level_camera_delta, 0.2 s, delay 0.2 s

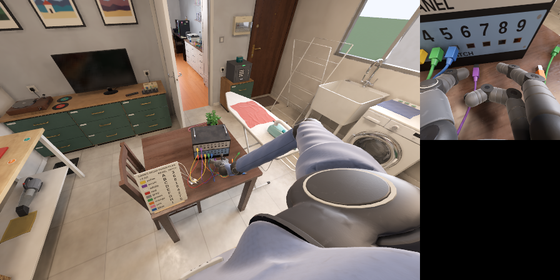R 76 967 771, -5 61 79, 100 8 0, 32, tips 0 -55 172, 15 22 178, -15 -25 119. Base. Camera 1738, 0 69 72, 100 0 0

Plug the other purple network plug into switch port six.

R507509499500503500502t500499500i500500500m500500500 B500500500
